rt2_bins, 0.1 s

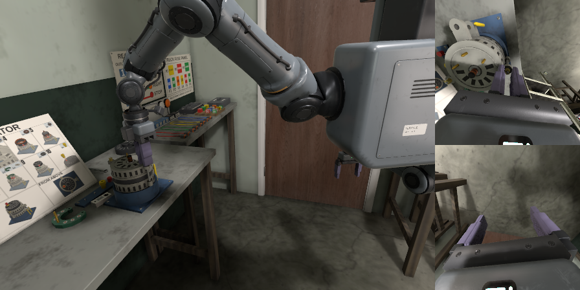R 480 -203 645, 0 0 -100, 0 100 0, 94. L 116 674 987, 0 0 -100, -73 -69 0, 16. Base. Camera -547 474 1288, 92 -3 -38, -6 -100 -7

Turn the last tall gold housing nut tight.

0 128 128 128 128 128 128 0 128 128 128 128 128 169 211 128 128 128
